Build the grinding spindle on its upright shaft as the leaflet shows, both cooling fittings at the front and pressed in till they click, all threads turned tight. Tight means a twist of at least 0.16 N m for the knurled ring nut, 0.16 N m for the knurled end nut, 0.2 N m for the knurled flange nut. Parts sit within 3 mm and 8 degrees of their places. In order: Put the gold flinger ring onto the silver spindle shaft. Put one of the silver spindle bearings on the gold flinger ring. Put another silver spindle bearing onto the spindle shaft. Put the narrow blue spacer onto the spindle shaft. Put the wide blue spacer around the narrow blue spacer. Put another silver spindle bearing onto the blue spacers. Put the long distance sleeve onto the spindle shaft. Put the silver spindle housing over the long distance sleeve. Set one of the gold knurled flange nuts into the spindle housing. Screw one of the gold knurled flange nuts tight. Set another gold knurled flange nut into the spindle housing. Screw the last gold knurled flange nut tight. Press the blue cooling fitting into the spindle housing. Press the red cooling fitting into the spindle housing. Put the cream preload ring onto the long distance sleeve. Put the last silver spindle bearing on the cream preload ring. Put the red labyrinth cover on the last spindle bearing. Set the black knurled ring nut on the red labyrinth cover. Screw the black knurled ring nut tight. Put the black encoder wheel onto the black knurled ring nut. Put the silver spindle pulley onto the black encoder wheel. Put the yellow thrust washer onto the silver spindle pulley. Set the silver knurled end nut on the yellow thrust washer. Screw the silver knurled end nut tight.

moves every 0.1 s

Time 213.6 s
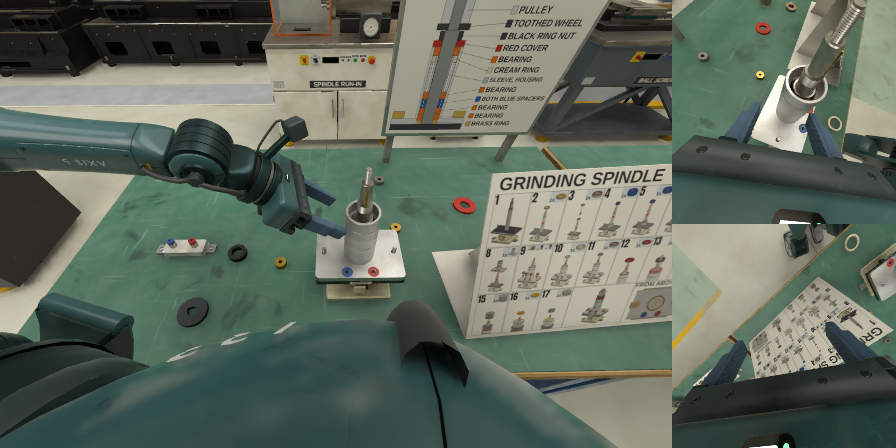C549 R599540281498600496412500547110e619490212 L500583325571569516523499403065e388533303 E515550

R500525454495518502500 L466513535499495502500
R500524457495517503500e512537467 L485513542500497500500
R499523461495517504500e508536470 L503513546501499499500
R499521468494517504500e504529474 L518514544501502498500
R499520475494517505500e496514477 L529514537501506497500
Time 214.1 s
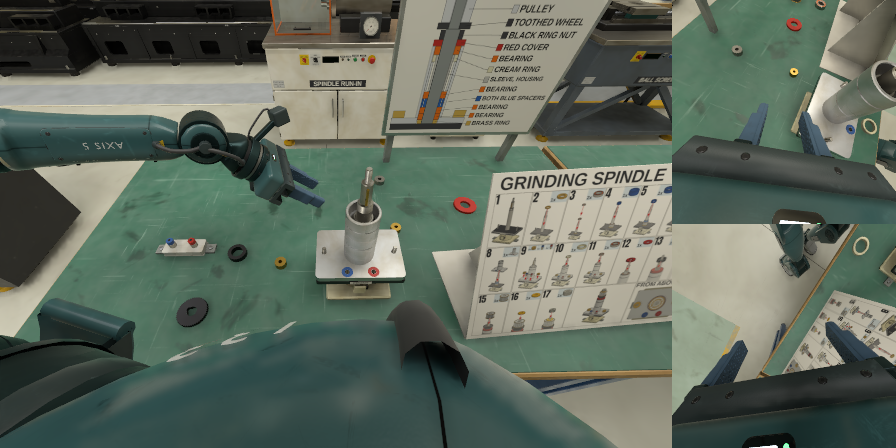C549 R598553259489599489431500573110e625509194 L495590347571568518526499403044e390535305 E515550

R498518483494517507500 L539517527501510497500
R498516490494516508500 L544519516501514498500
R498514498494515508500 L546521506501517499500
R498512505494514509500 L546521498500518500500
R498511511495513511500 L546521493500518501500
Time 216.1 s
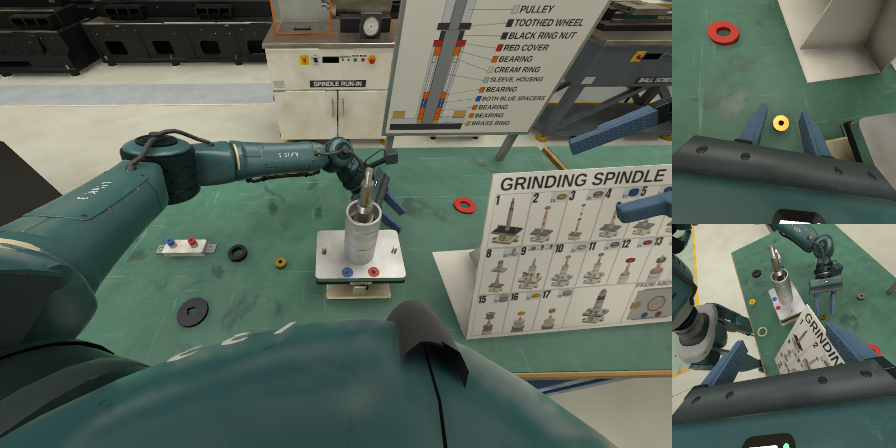C549 R572546311425565514520502598110e630556246 L540617351570567475467499405044e440559327 E515550

R471468529500507499500
R471467529501507499500
R472468528501506499500
R474470526500505499500
R480476520500505499500
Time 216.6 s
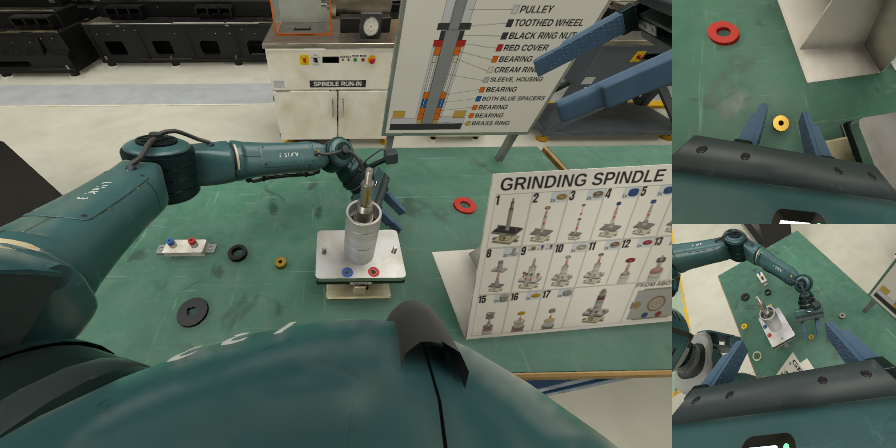C549 R556528327429567523531501595110e621546268 L540617351570567475467499405044e440559327 E515550

R486484514500504499500
R493492507 L500500499
hold
R501500500
hold
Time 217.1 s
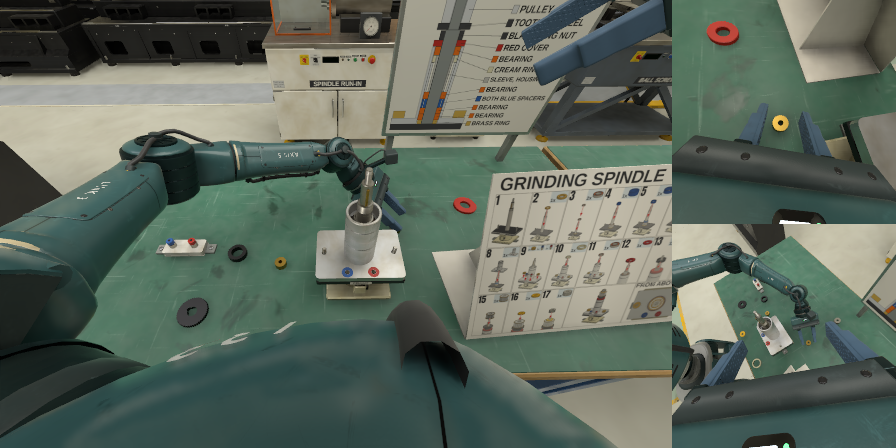C549 R552524330431568525535501594110e617542272 L540617350570567475467499405044e440559327 E515550

hold
hold
L500507500
L500515500
L501516500500500501500
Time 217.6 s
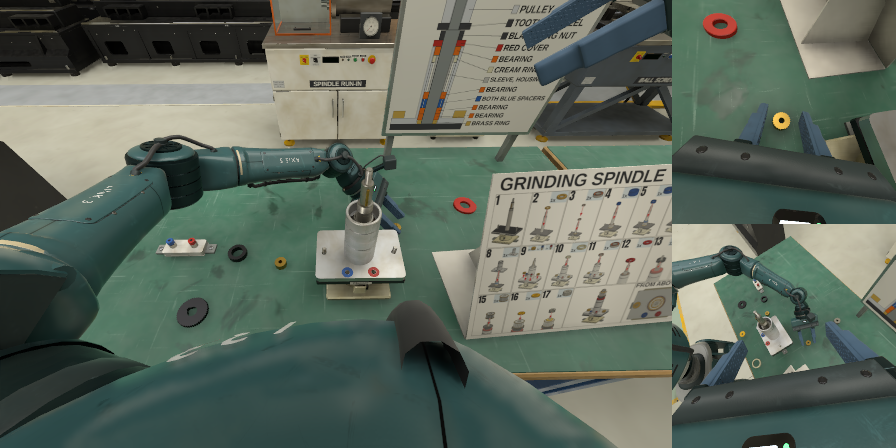C549 R552524330431568525535501594110e618542272 L540621350570567475467499405044e441560326 E515550

L501511501
L500506500
hold
hold
L500500500500500500477
hold
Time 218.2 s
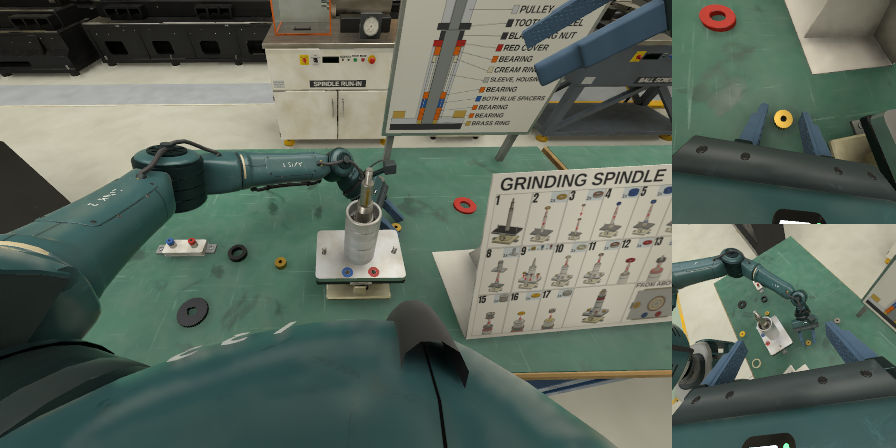C549 R552524330431568525535501594110e618542272 L540623351570568475467499405040e442562326 E515550

hold
hold
L500500500500500500494
hold
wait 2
L500484500
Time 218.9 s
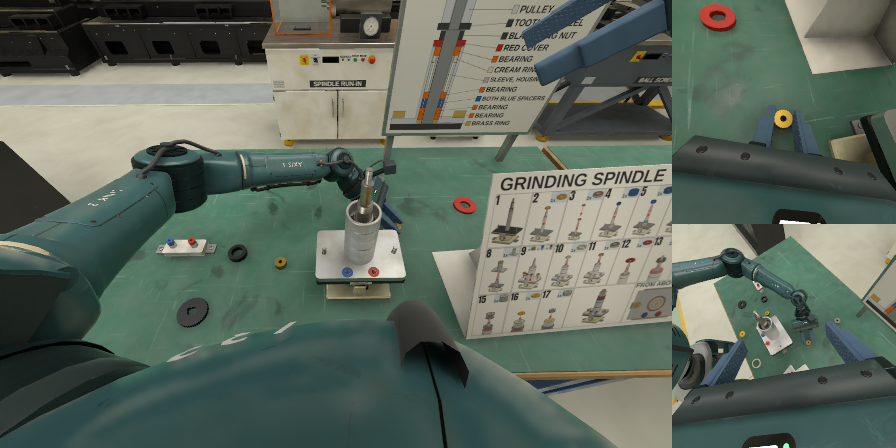C549 R552524330431568525535501594110e618542272 L540623350569568475467499405024e442562326 E515550

L499467500
L494458496500502500500
L487457490499506500500
L478460486499509500500
L470465483500512500500
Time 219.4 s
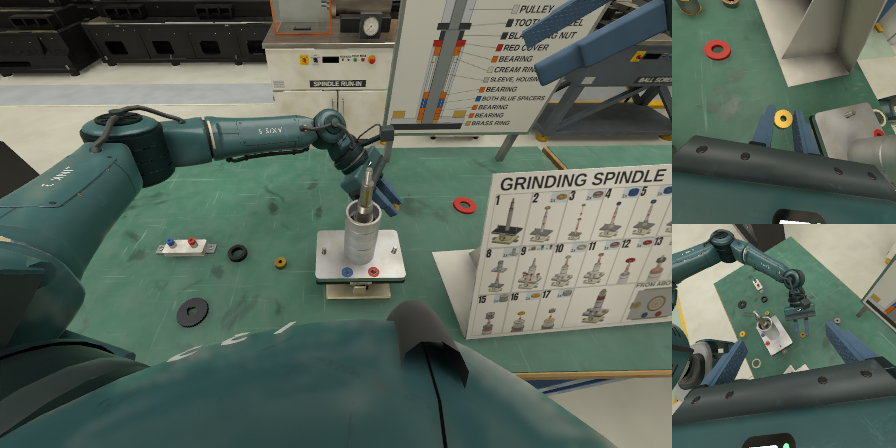C549 R552524330431568525535501594110e618542272 L533600346567568469459499409024e433551328 E515550

L463472483500514499500e473486496
L458478484499516499500e473488494
L455485486499517500500
L456491486499517500500
L457497486500518500500
